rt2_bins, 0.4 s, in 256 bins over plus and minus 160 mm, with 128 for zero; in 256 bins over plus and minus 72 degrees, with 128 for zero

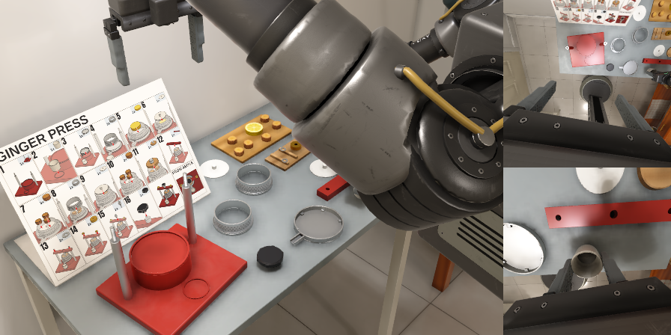R 568 -195 51, 1 0 -100, 34 -94 0, 50. L 547 284 517, 0 0 -100, 0 -100 0, 110. Base. Camera -167 587 909, 67 -43 -61, -55 -83 -2

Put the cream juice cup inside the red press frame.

0 122 162 185 127 129 115 156 128 128 128 128 128 128 0 128 128 128
